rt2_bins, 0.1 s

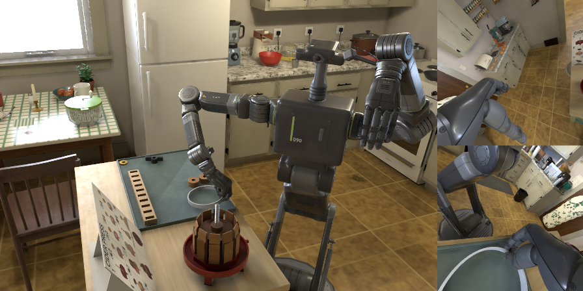R 223 -300 42, 0 0 -100, -9 100 0, 0, tips 15 41 124, 24 52 125, 6 52 125, -10 42 57, -21 40 52. L 531 213 590, 0 0 -100, -100 0 0, 96, tips 15 12 123, 21 -106 124, 4 -106 125, -13 -107 122, -28 -104 102. Base. Camera 1484 210 999, -82 -35 -46, -40 91 3

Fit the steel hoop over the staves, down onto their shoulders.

0 130 130 140 128 128 128 254 128 128 128 128 128 128 128 128 128 128 128 128 128 128 128 127 128 128 128 128 128 0 128 128 128 128 128 128 128 128 128 128 128 128 128 128 128 128 128 128
